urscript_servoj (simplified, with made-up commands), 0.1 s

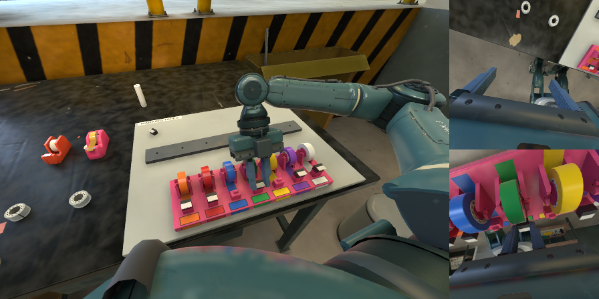R joints 82 53 -82 119 115 -103 -106, 292 -194 76, -49 4 -87, -9 -100 0, 23. L joints 12 127 19 113 -43 100 -150, 290 336 312, 0 0 -100, 0 -100 0, 110. Torso joints 266. Base. Head -22 45. Camera 105 -30 417, 66 -26 -70, -37 -93 0
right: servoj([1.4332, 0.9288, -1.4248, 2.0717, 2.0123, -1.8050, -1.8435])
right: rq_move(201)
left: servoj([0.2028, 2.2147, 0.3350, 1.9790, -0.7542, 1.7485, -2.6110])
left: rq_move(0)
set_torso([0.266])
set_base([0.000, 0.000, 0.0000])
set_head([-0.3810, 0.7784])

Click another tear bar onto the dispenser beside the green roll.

right: servoj([1.4338, 0.9323, -1.4233, 2.0733, 2.0138, -1.8069, -1.8447])
right: rq_move(168)
left: servoj([0.2034, 2.2140, 0.3343, 1.9803, -0.7547, 1.7480, -2.6103])
